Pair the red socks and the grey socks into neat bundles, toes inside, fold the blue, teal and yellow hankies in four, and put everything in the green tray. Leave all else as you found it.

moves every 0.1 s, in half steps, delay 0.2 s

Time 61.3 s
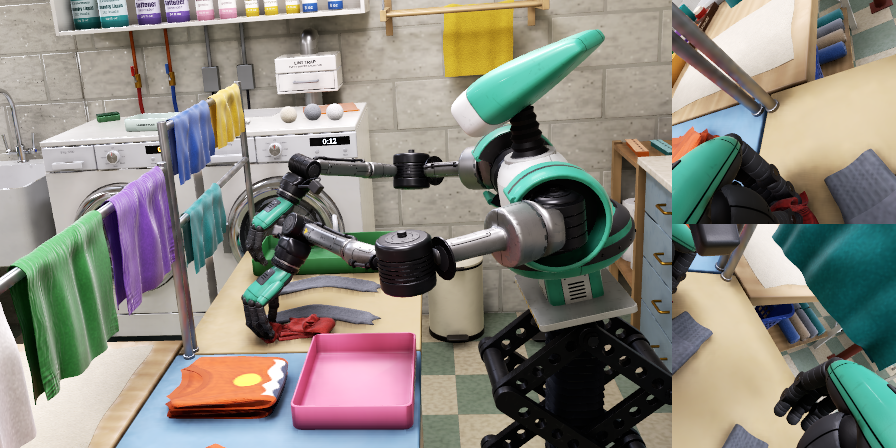C517 R448645675500600500410500457033t515523624i521571625m504571625r488572622l473574609e536615736 L448663614504600502591496542000t515462626i522446627m503448627r488453622l473451610e517610552

L514464504496506508500e502478490
L517466505494508512500t502472489m502509496
L521468507494510515500
L527470509495510517500
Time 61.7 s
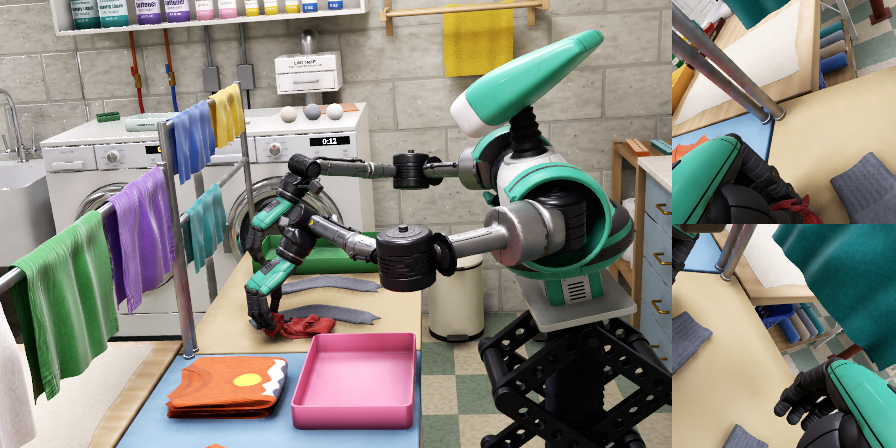C517 R448644675500600500410500457033t515523624i521571625m504571625r488572622l473574609e536615736 L449657614499600500592501538000t515462626i521446627m503449626r488453622l473451610e518606550

L527474509495512517500
L527480509494512515500i498517493
L525486508494512515500
L522490508496510514500
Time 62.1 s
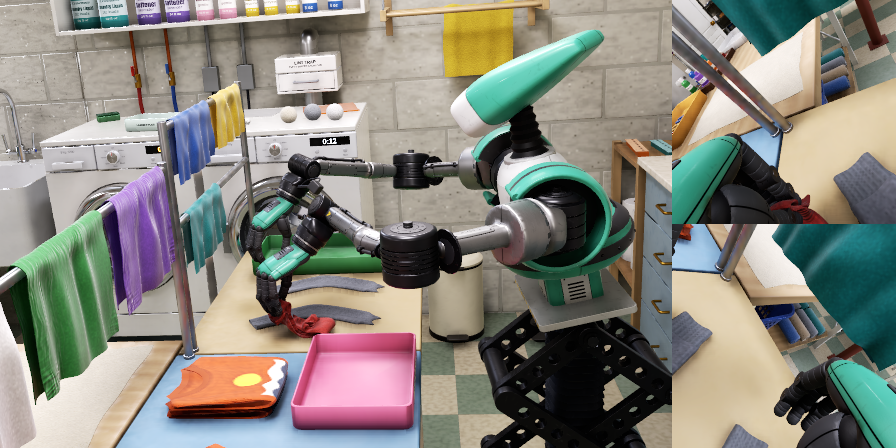C517 R448645675500600500410500457033t515523624i521571625m504571625r488572622l473574609e536615736 L454651616487599496594514530000t515461626i521446627m504448627r488453622l473451610e519604546

L521494507498510510500
L517496505498508507500i500518493
L510498502
hold
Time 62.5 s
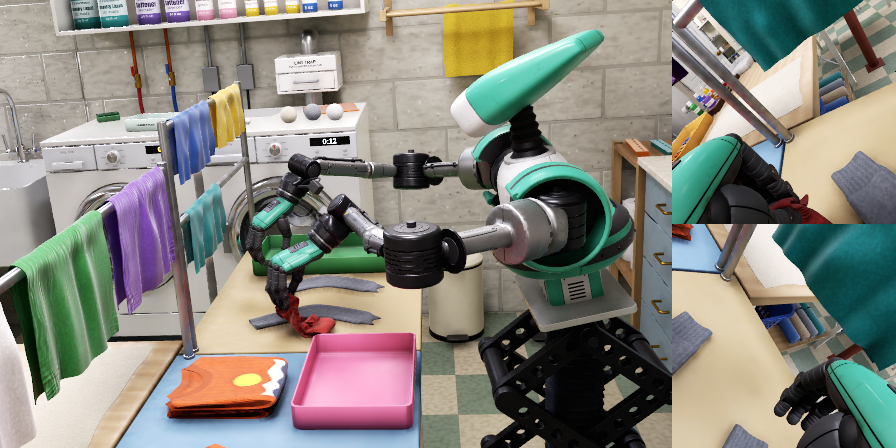C517 R448645675500600500410500457033t515523624i521571625m504571625r488572622l473574609e536615736 L458649618478597495595523523000t515461626i520445627m504448627r488453622l473451610e520604544

hold
hold
L508500501500504503500
L516500500499508508500
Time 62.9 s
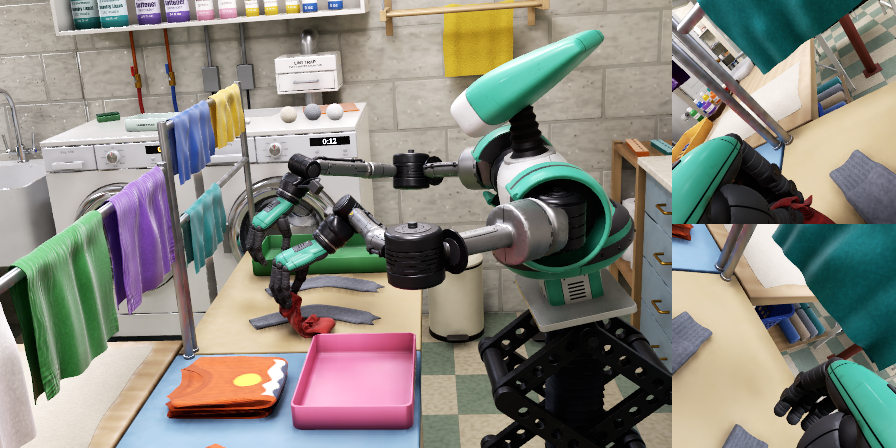C517 R448645675500600500410500457033t515523624i521571625m504571625r488572622l473574609e536615736 L459649618477597494595524522000t517460626i524446627m504448627r488453622l473451610e520604544

L520500499499510511500e509494482
L522500498499512511500
L526500500497512512500
L527500499498514514500
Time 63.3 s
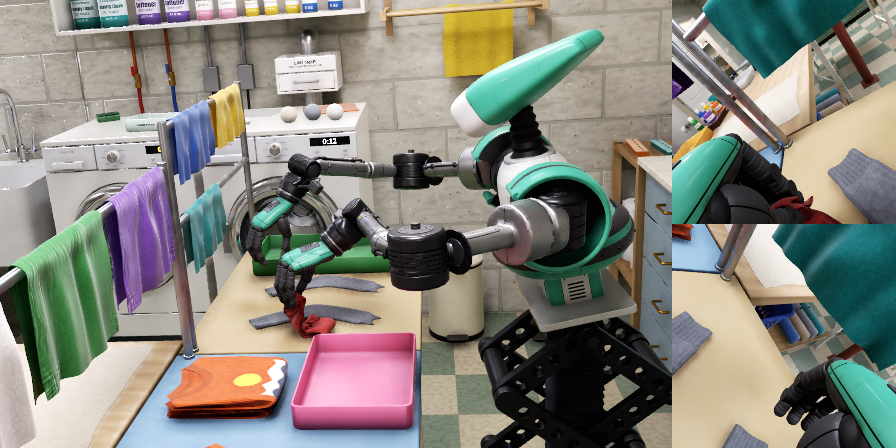C517 R448645675500600500410500457033t515523624i521571625m504571625r488572622l473574609e536615736 L463649618469595496594531514000t517460626i524446627m504448627r488453622l473451610e522603541

L526502497498514514500
L526504494500516516500
L526508494500516516500
L525510493500516516500
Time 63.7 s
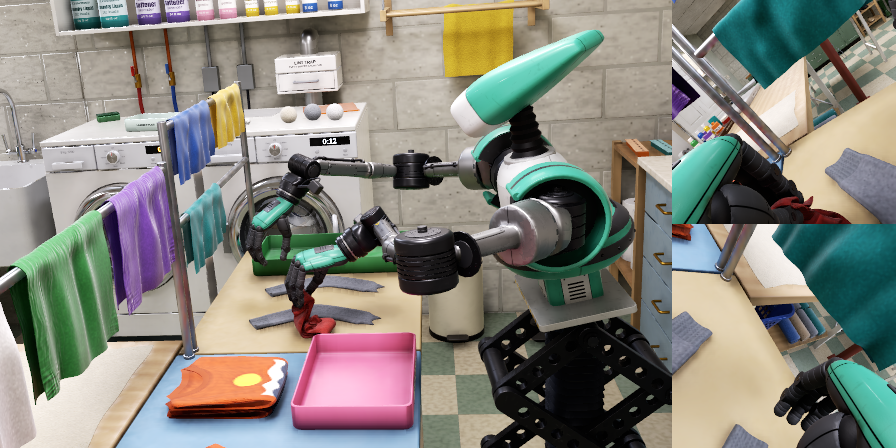C517 R448645675500600500410500457033t515523624i521571625m504571625r488572622l473574609e536615736 L467649617460591498591540505000t517460626i524446627m504448627r488453622l473451610e525604536

L523512494501514514500
L521514494501514514500
L519518495500514513500
L516520495502512512500
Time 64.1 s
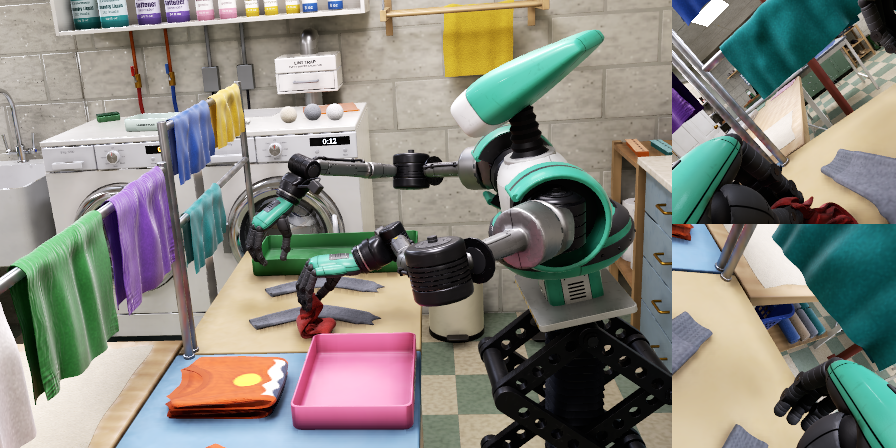C517 R448645675500600500410500457033t515523624i521571625m504571625r488572622l473574609e536615736 L472651616450587503586550496000t517460626i524446627m504448627r488453622l473451610e529607530

L513520494502510512500
L512520496502510509500e514506486
hold
L502502499
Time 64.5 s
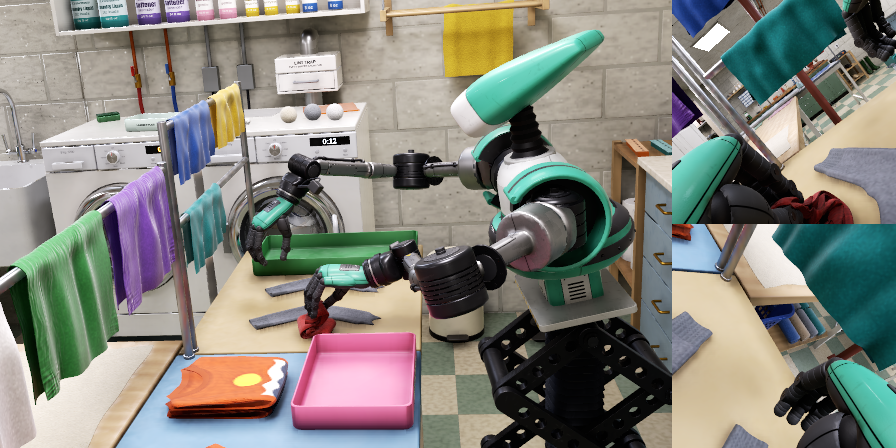C517 R448645675500600500410500457033t515523624i521571625m504571625r488572622l473574609e536615736 L474655616444582507582557489000t517460626i524446627m504448627r488453622l473451610e533610527

hold
hold
L504502502500502500500
L505502503500504500500
L508504504500506500500
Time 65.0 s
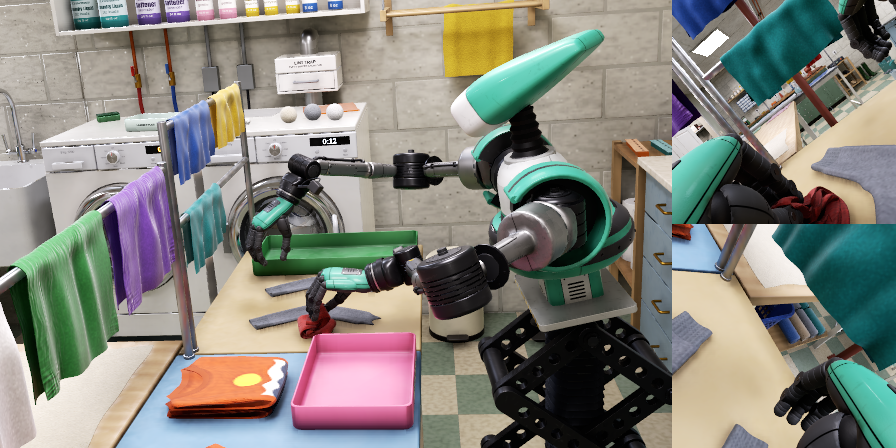C517 R448645675500600500410500457033t515523624i521571625m504571625r488572622l473574609e536615736 L475656616444582508581557488000t517460626i524446627m504448627r488453622l473451610e533609526

L508504504500508500500
L508506504500508500500
L507504505500506500500
L504502502500504500500
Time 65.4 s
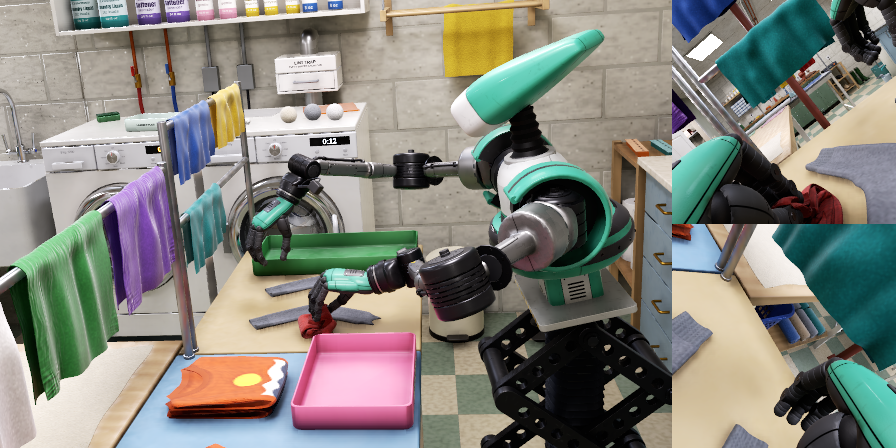C517 R448645675500600500410500457033t515523624i521571625m504571625r488572622l473574609e536615736 L476657617444582511581557484000t517460626i524446627m504448627r488453622l473451610e535610525

hold
hold
L500500500
Lt501474489i495516493m501509495
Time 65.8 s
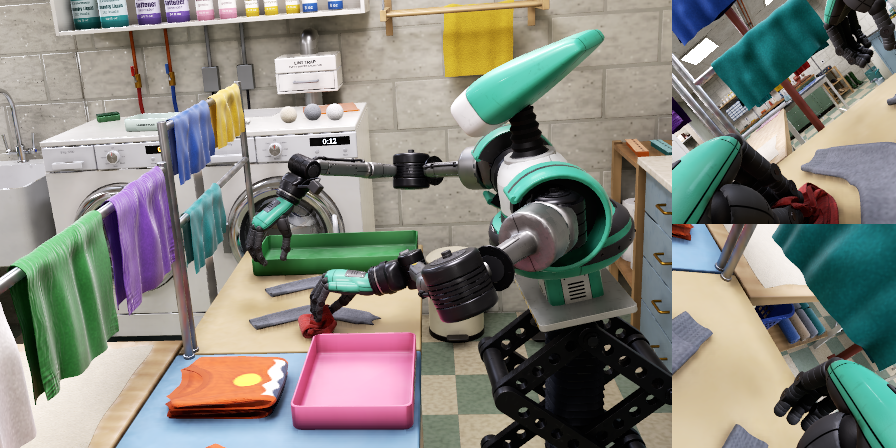C517 R448645675500600500410500457033t515523624i521571625m504571625r488572622l473574609e536615736 L477657617444582512580557483000t517460626i524446627m504448627r488453622l473451610e535610524

Lt500485494i496508497m501502497r499493501l499495500
Lt499505498i498493499m500488499r499482502l498482501
Lt499519499i500484499m500482499r499480500l498477500
Lt499522499i500480499m500485498r501482499l501482500
Lt500516500i500487499m500488499r501489498l501491499
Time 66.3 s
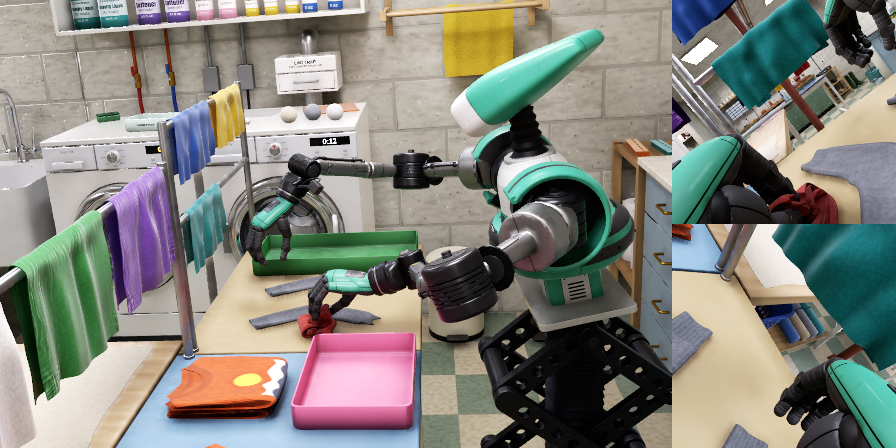C517 R448645675500600500410500457033t515523624i521571625m504571625r488572622l473574609e536615736 L477657617444582512580557483013t515465624i521438626m504438626r486437623l471435610e535610524

Lt500506500i500496499m500494500r501494499l501495499
hold
hold
hold
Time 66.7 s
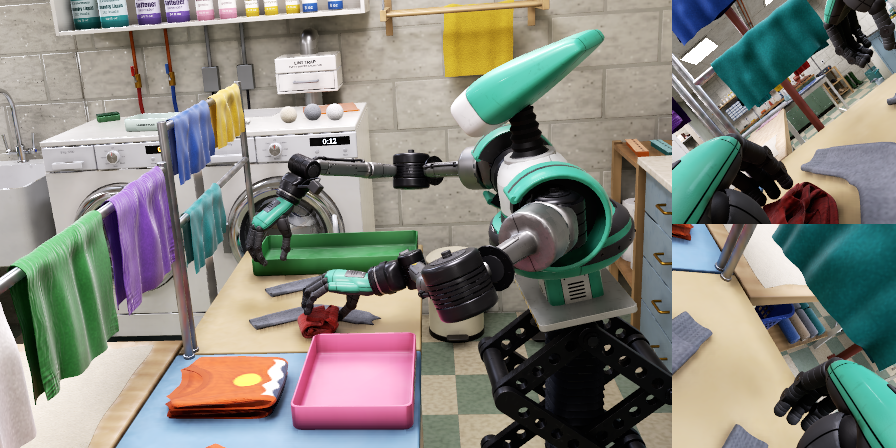C517 R448645675500600500410500457033t515523624i521571625m504571625r488572622l473574609e536615736 L477657617444582512580557483040t515481624i521426625m504426625r488426621l472425609e535610524

L503498500
hold
L503498500
L503496500
L504496499
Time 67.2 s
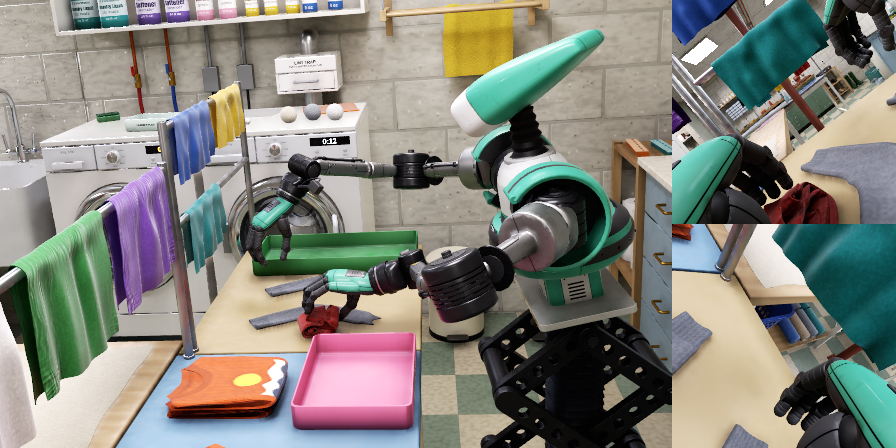C517 R448645675500600500410500457033t515523624i521571625m504571625r488572622l473574609e536615736 L477657617444582512580557483040t515480624i521426625m504426625r488426621l472424609e535610524

L504492499
L506490498
L509484498
L510482500
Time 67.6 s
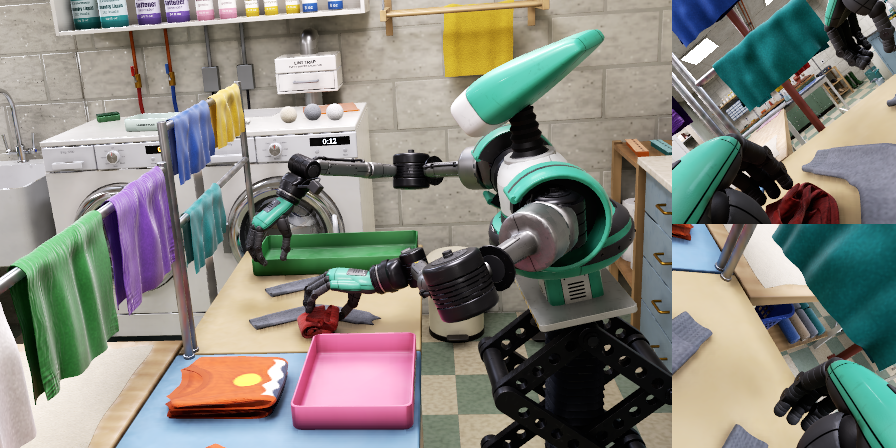C517 R448645675500600500410500457033t515523624i521571625m504571625r488572622l473574609e536615736 L478656617444582512580557483040t515481624i521426625m504426625r488426621l472424609e536610524

L510478500
L510476500
L508470501498502494500
L510466502497502490500e502470496
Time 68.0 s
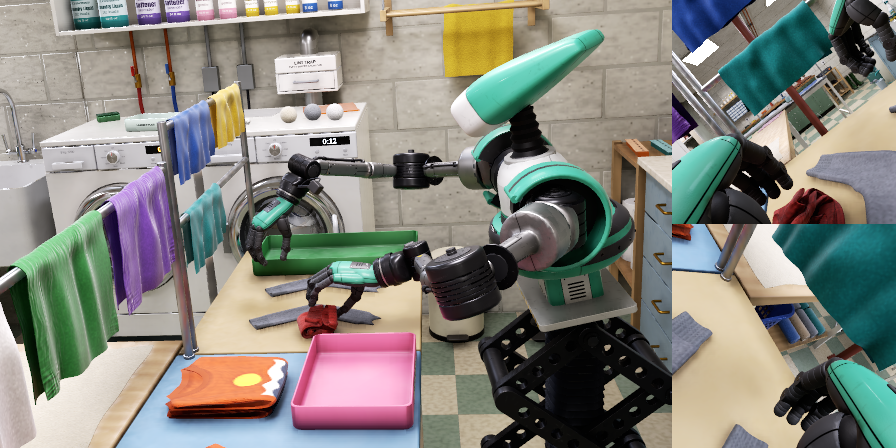C517 R448645675500600500410500457033t515523624i521571625m504571625r488572622l473574609e536615736 L480652617444582512580557483040t515481624i521426625m504426625r488426621l472424609e537608523

L509462505497504487500
L511466507496504485500
L507478505
L504492502
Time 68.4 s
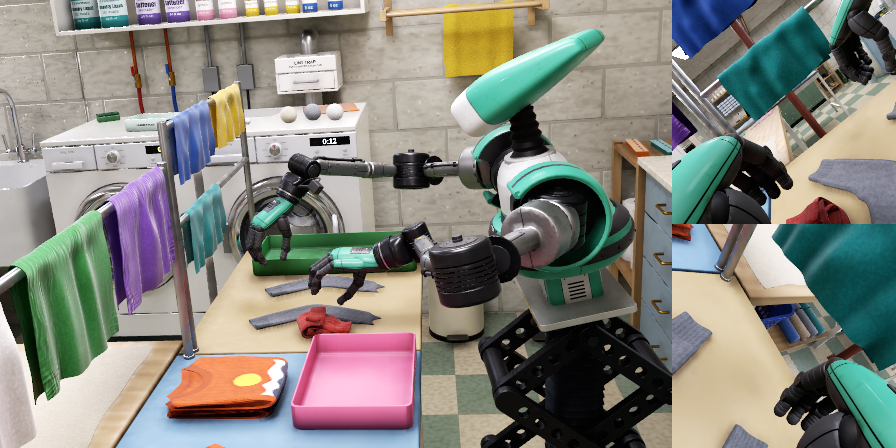C517 R448645675500600500410500457033t515523624i521571625m504571625r488572622l473574609e536615736 L482644618453587511585549479040t515481624i521426625m504426625r488426621l472424609e537602522

hold
hold
hold
R500502500t500498500i500502500m500501500r500501500l500501500 L506494508498504494500t500502500i500498500m500498500r500498500l500498500
R500504500 L514490517496506488500
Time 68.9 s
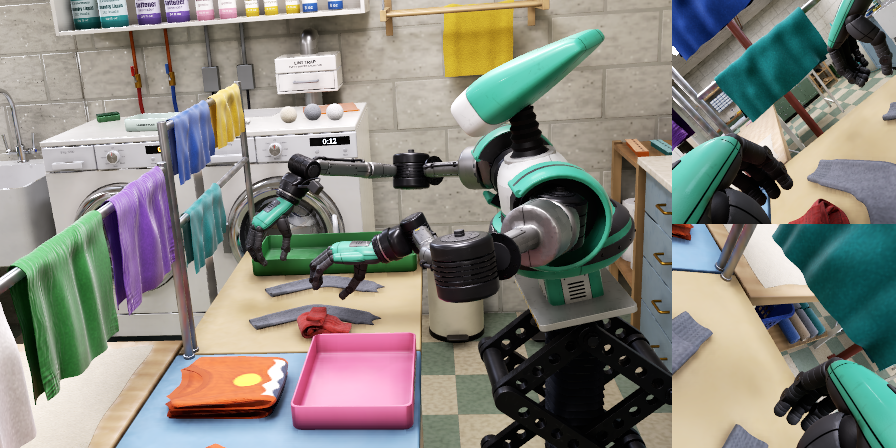C517 R448645675500600500410500457033t515523624i521571625m504571625r488572622l473574609e536615736 L483644618453588511585548479040t515481624i521426625m504426625r488426621l472424609e537602523

R500506500 L522488531496508485500r500498500
R500508500 L525490541495510484500
R500510500 L527492553495510484500e464474542
R500510500 L528492560495510484500
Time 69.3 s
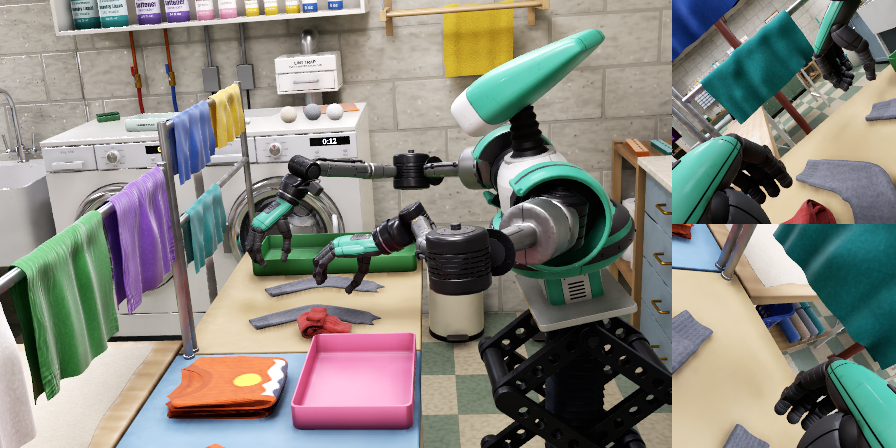C517 R448646675500600500410500457036t515521624i521573625m504572625r488573622l473575609e536615736 L487642623462592511588539473043t515482624i521424625m504424625r488424621l472422609e533599526

R501510502 L527492563495512484500
R501512502 L527494563494512487500
R500512500 L523498561494510487500
R500512500 L522502562494510487500e468484559
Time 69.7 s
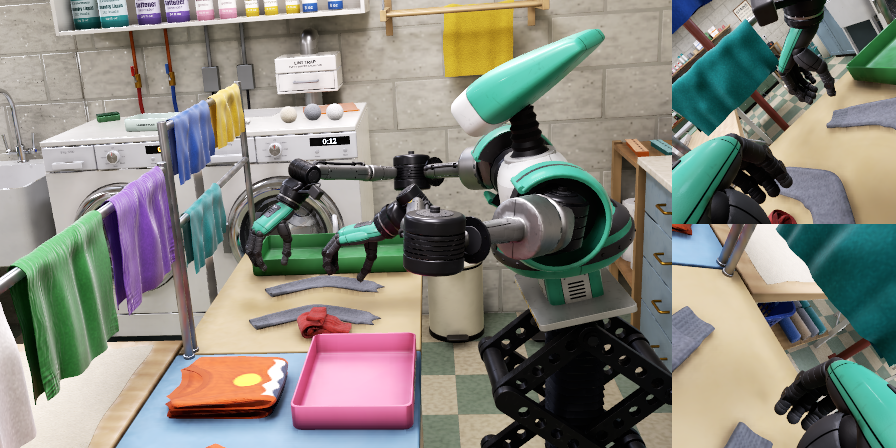C517 R448648675500600500410500457036t515521624i521573625m504572625r488573622l473575609e536616736 L492641636474596510589528465043t515482624i521424625m504424625r488424621l472422609e525595537

R500512500 L521506565494510487500
R498514501 L522508569496510488500
R498514501 L522512572496508488500
R500512500 L519516572496508488500
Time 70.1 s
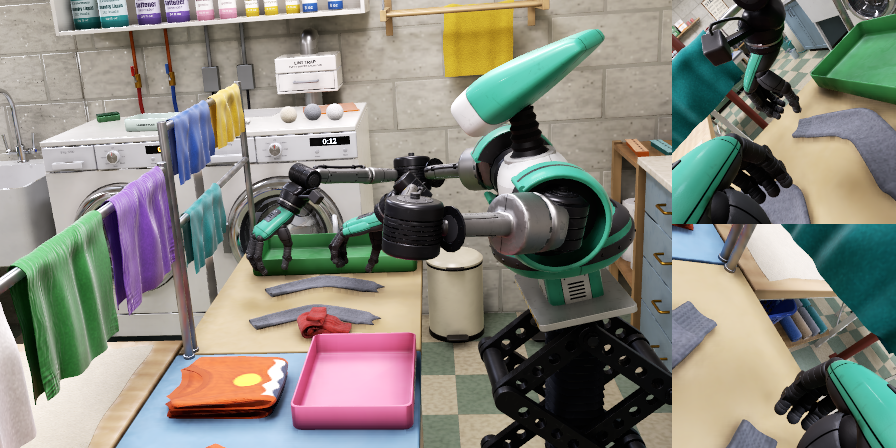C517 R448651675500600500410500457036t515521624i521573625m504572625r488573622l473575609e537617736 L497642650484598507589518458043t515482624i521424625m504424625r488424621l472422609e519593550

R500512500 L518520567494508489500e481502572
R500512500 L516520562495508491500e486502562
R500514500 L513520551497508493500e491506553
R500510500 L510520541498506494500
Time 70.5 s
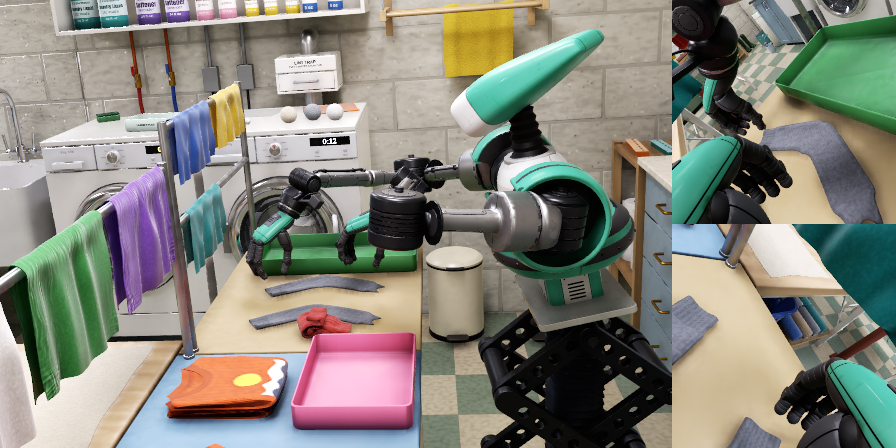C517 R448654676500600500410500457036t515521624i521573625m504572625r488573622l473575609e537619736 L501646664492600504588509452043t515482624i521424625m504424625r488424621l472422609e514593565

R502512499 L508522527498504494500
R502512499 L507522518499502496500
R499510498 L504520512499502496500
R498510501 L502522509
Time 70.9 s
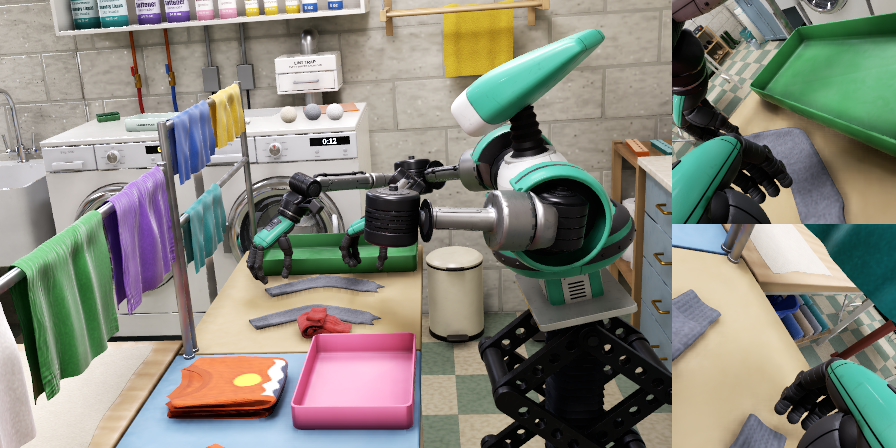C517 R448657676500600500410500457036t515521624i521573625m504572625r488573622l473575609e537619736 L503651670496600502586504449043t515482624i521424625m504424625r488424621l472422609e513596572

R500510500 L502524506499502498500
R500508500 L504526505499502498500
R500506500 L503526503
R500506500 L503526503
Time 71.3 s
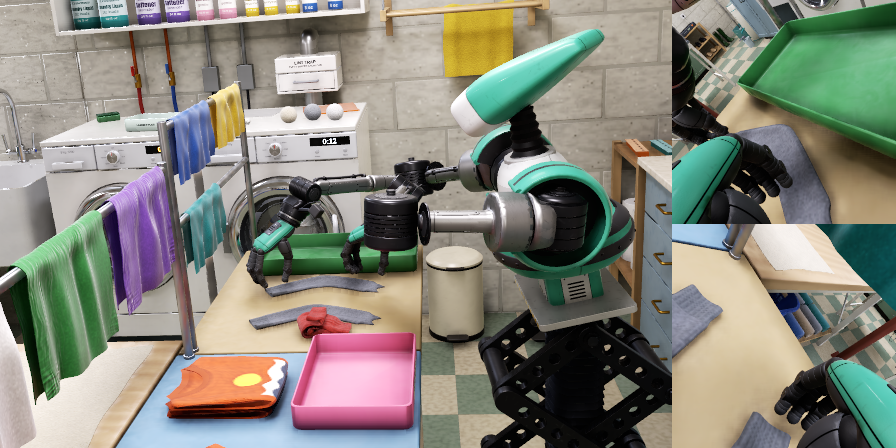C517 R447659676500600500410500457036t515521624i521573625m504572625r488573622l473575609e537620736 L503656672498600501586502448043t515482624i521424625m504424625r488424621l472422609e513598574

L501516502
L500506500
hold
hold
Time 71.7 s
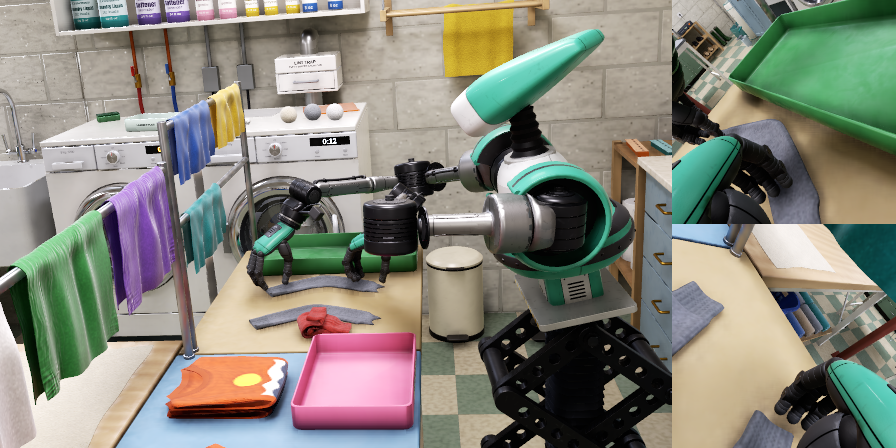C517 R447660676500600500410500457036t515521624i521573625m504572625r488573622l473575609e537620736 L503660672498600501586502448043t515482624i521424625m504424625r488424621l472422609e513600574

R500502500r500499500l500499500 L502502499t500497500i500502500m500503500r500502500l500504500
R500504500t500505500i500498500m500499500 L503504497t500495500i500504500m500504500r500504500
R500508500t500501500 L503508497t500499500i500500501m501500500r500504500
R499508498t501506499i500497500m500499500 L503508497t501494499i500503500m500501500
R499508498t500499500i501500500 L504510499t500499500i500502500m500502500
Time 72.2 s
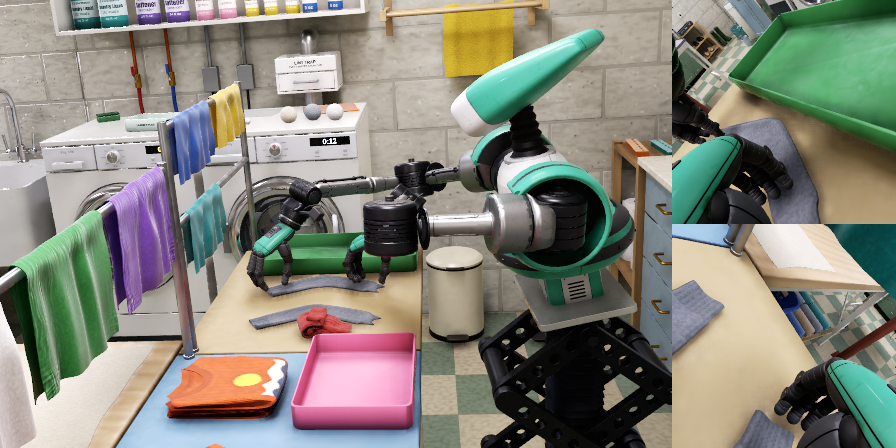C517 R447661676500600500410500457033t515524624i521571625m504571625r488572622l473574609e537621736 L504661672498600501586502448038t515479624i521426626m504426625r488428621l472426609e513601574

R502508499i500501500 L504510499t500495499i500504499m500502500e500498503
R503510500 L502510499t501488497i500507498m500504499
R501510502 L502510499t500501500i500500501m500501500
R500508500 L500510500i500498501
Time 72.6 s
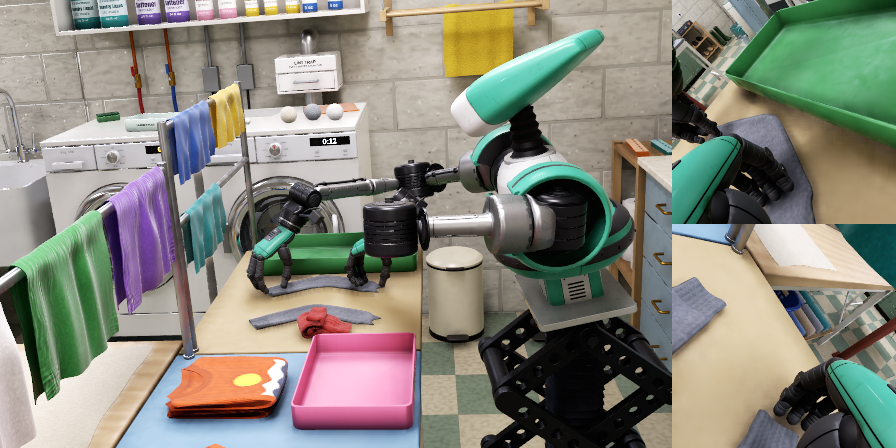C517 R447663675500600500410500457033t515523624i521571625m504571625r488572622l473574609e537622736 L504663671498600501586502448024t516470622i521432624m504430625r488428621l472426609e513601574

R500506500 L500508500m500499501
Lt500503501
Li500498500m500499500
L500504500i500498500m500498500
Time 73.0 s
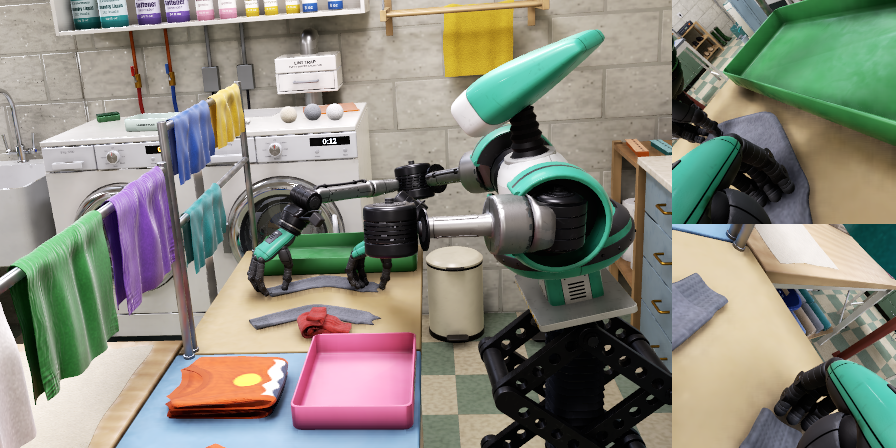C517 R447663676500600500410500457033t515523624i521571625m504571625r488572622l473574609e538622736 L504664671498600501586502448033t515477624i521430625m504429625r488428621l472426609e513602574

Rt500499500 L500504500499500498500
Li500498500
Rt501498501 Lm500499501
Rt501501501i500498500m500498500r500497500l500497500 Lt500497500i500501501m500501501r500502500l500503500
Rt500503500i500495500m500496500r500495500l500495500 L498504501t500495500i500503500m500504500r500504500l500506500
R503504500t500505500m500496500r500495500l500495500 L497504503i500504500m500505500r500504500
R504504502t500505500i500495500m500496500r500495500l500495500 Lt500496500i500505500m500505500r500504500l501505500
Ri500495500m500496500r500495500l500495500 L498504501t500496500m500504500r500504500l501505500
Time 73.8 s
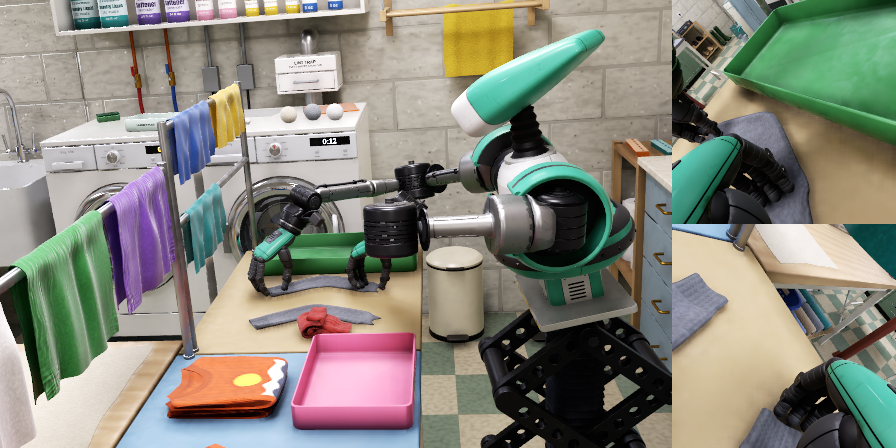C517 R447663676500600500410500457029t515524624i521568625m504568625r488568622l473570609e538622736 L504664672498600501586502448028t515474624i521431625m504431625r488431621l472431609e512602575

R501504502t501505500i500495500m500496500r500495500l500495500 L498504501t500496500i500505500m500505500r500504500l500505500
Rt500505500i500495500m500496500r500495500l500495500 L498504501t500496500i500505500m500505500r500504500l500505500
R501504502t500506500i500495500m500496500r500495500l500495500 L498504501t500496500i500505500m500505500r500504500l500505500
R503504500t500506500i500495500m500496500r500495500l500495500 L498504501t500496500i500505500m500505500r500504500l500505500
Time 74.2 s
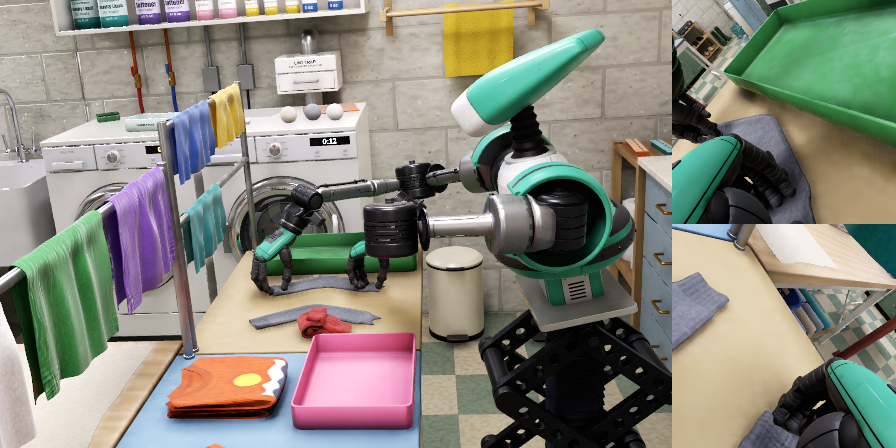C517 R448663676500600500410500457019t515528625i521562625m504563625r488562622l472564609e538622736 L504664672498600501586502448018t515469624i521436625m504437625r488436621l472437609e512602575

Rt500506500i500495500m500496501r500495500l500495500 L498504501t500496500i500505500m500505500r500504500l500505500
R501504502t500507499i500494500m500496500r500495500l500495500 L498504501t500495500i500506500m500505500r500505500l500505500
R501504502t501507499i500494500m500495500r500494500l500495500 Lt500495500i500506500m500505500r500505500l500505500
Rt501507500i500494500m500494500r500494500l500495500 Lt500495500i500506500m500505500r500505500l500505500
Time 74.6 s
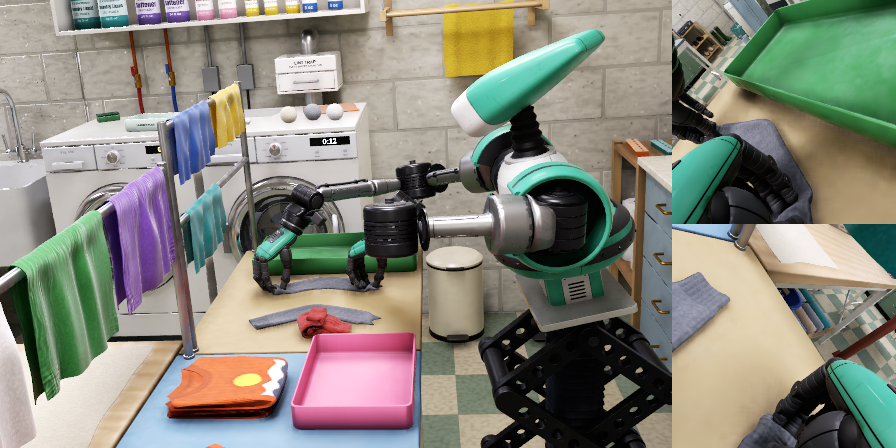C517 R448663676500600500410500457009t514534625i521556626m504558626r488556622l472558609e538622737 L503664672498600501586502448007t515465624i521442626m504443625r488441621l472443609e512602575

Ri500494499m500495500r500494500l500495500 L500506500t500495500i500507499m500505500r500505500l500505500
Rt500507500m500494500l501495500 Lt500494500i500507499m500505500r500505500
Rt500503499m500494500 Lt500493499i500506498m500505500r500505500
Rt501508497i500495498m500498498 Lm500502499r500505500
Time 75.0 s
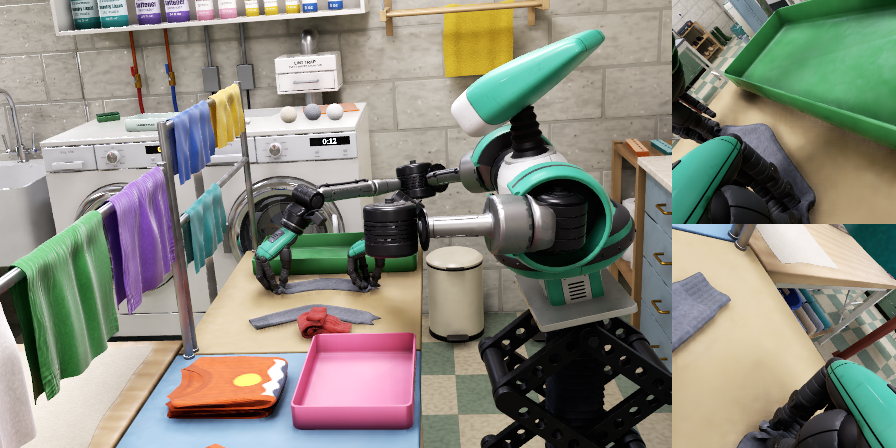C517 R449663676500600500410500457000t515538626i521551626m504553626r488548622l472551609e538622737 L503664673498600501586502448000t515461625i521447626m504449626r488448622l472450609e512602575

Rt502517494i499490496m500496497 Lt501483494i499509497m500504498
Rt503525491i498486495m501495497 L502506499t502475490i498513495m501506497
Rt503527489i498485494m501494497 Lt503473489i498514495m501507497
R500500503 L500502500
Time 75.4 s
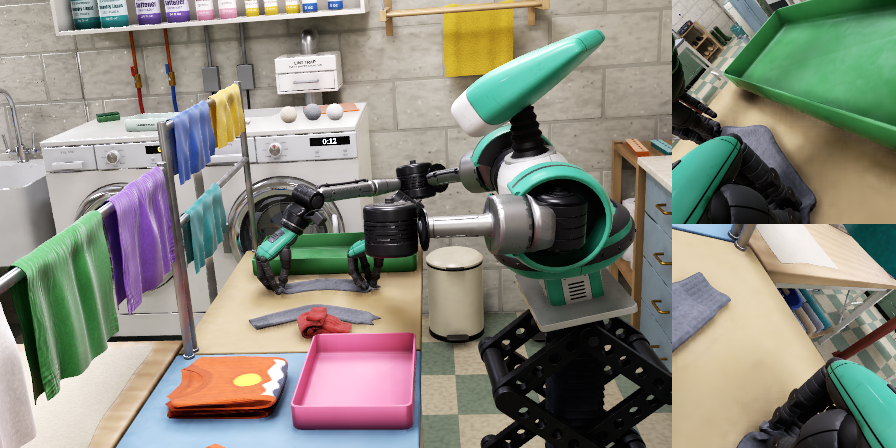C517 R449663676500600500410500457000t514539625i522551626m504550625r488547622l473549609e538622737 L503664673498600501586502448000t515461626i521450626m504450626r488453622l472451609e512602575

R503492503 L497494503
R505482503i494489495 L494484505
R505472503 L491474508
R507466502 L492468506
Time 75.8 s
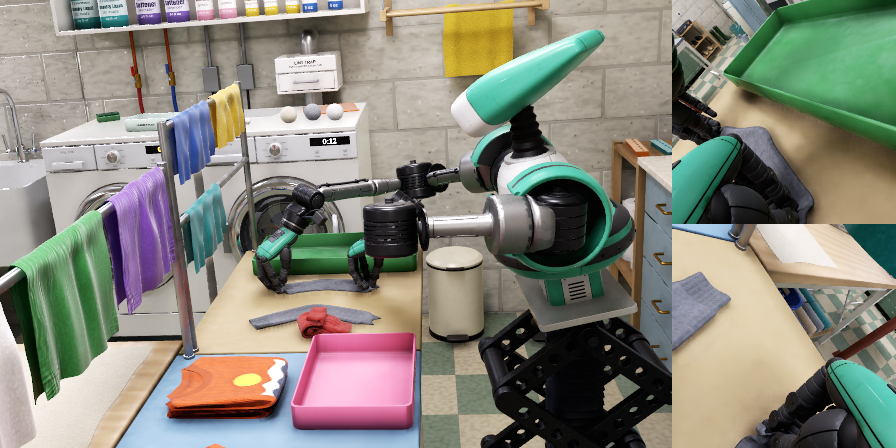C517 R449662676500600500410500457000t515540625i526547625m504551626r488547622l473549609e539622737 L502663673499600501586502448000t513460625i517450625m504451626r488453622l472451609e512602575

R506464501t505525490i498487495 L494464505
R503464497e497480503 L494464499m501507496
R501464494i501486494 L496464495
R500466490 L497464490e502478490
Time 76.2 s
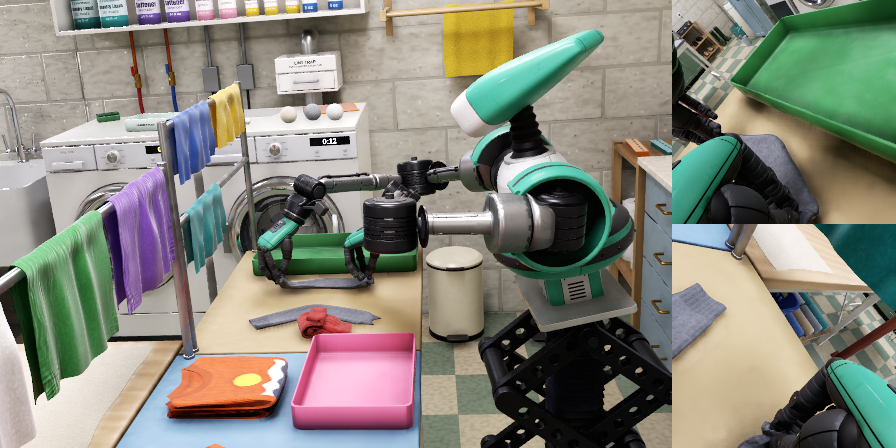C517 R450656677500600500410500457000t512540625i518550625m504551626r488547622l473549609e539619738 L501657674499600501585502448000t513460625i517449625m504450626r488453622l472451609e513599576

R499466486 L499464486e503476485
R498466481 L498466481
R498470478i496491496 L498470478
R497474477 L498474476
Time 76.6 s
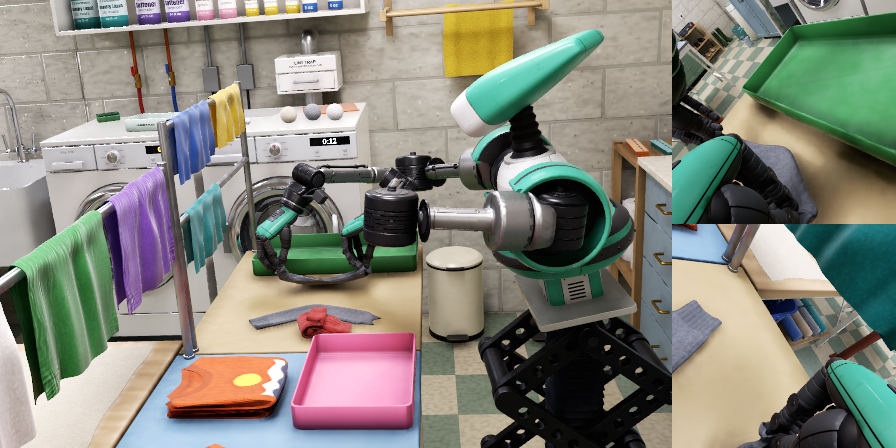C517 R450648675500600500410500457000t513540625i524546624m504552626r488547622l473549609e537616737 L500649672498600501586502448000t513460625i517449625m504450626r488453622l472451609e513595572

R498478478 L500478477
R497482484 L499484483
R500492490 L500490490
L500496497
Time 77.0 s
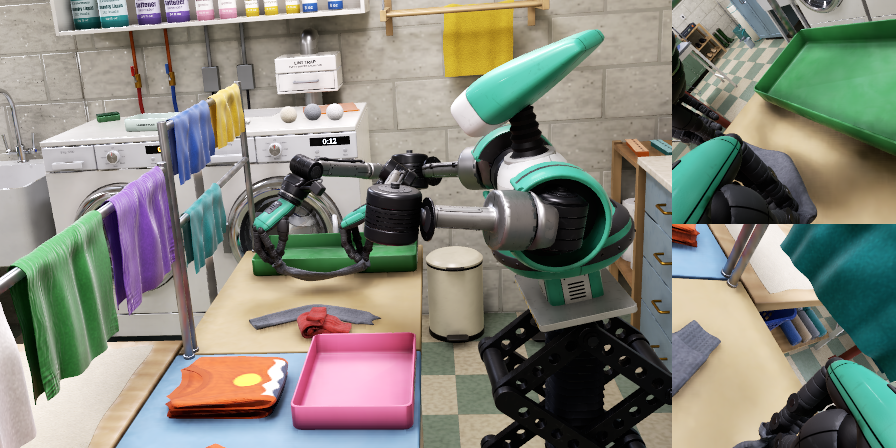C517 R449643670500600500410500457000t512540625i524546624m504552626r488547622l473549609e534614734 L500644667499600501586502448000t513460625i517449625m505449626r488453622l472451609e514593568

hold
hold
hold
hold
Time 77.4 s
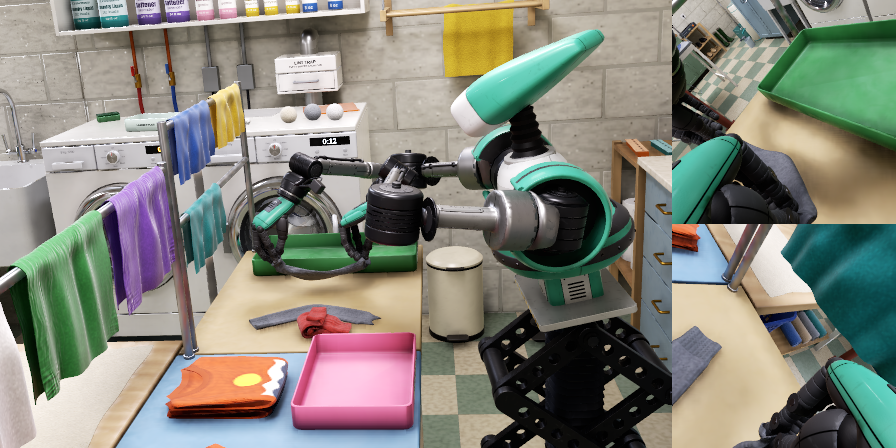C517 R449643669500600500410500457000t512540625i524546624m504552626r488547622l473549609e534614734 L500643666499600501586502448000t513460625i517449625m505449626r488453622l472451609e514593567

hold
hold
hold
hold
R500498500
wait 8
R499500493 L499500493
R497500484 L497500484
R497500477 L497500477
R497498474 L497498474
